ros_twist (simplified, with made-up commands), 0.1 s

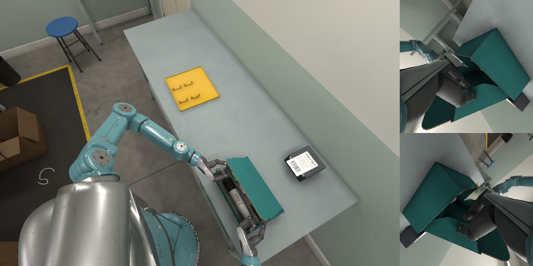R 488 -106 131, 95 30 -5, -31 92 -24, 0, tips 17 27 123, 18 41 122, 6 44 63. L 490 105 130, 95 -30 -5, 31 92 24, 0, tips 17 -28 123, 18 -42 122, 7 -45 63. Base. Camera 282 -81 939, 19 43 -88, 89 -46 -3

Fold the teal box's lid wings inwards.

right_twist: {linear: {x: -0.016, y: -0.013, z: -0.035}, angular: {x: -0.02, y: -0.30, z: 0.01}}
right_gripper: {position: 0.000}
right_thumb: {thumb_x: 0.000, thumb_y: 0.000, thumb_z: 0.000}
right_index: {index_x: 0.000, index_y: 0.000, index_z: 0.000}
right_middle: {middle_x: 0.000, middle_y: 0.000, middle_z: 0.000}
left_twist: {linear: {x: -0.016, y: 0.013, z: -0.033}, angular: {x: -0.01, y: -0.31, z: 0.00}}
left_gripper: {position: 0.000}
left_thumb: {thumb_x: 0.000, thumb_y: 0.000, thumb_z: 0.000}
left_index: {index_x: -0.001, index_y: 0.014, index_z: -0.008}
left_middle: {middle_x: 0.000, middle_y: 0.000, middle_z: 0.000}
cmd_vel: {linear: {x: 0.000, y: 0.000}, angular: {z: 0.00}}
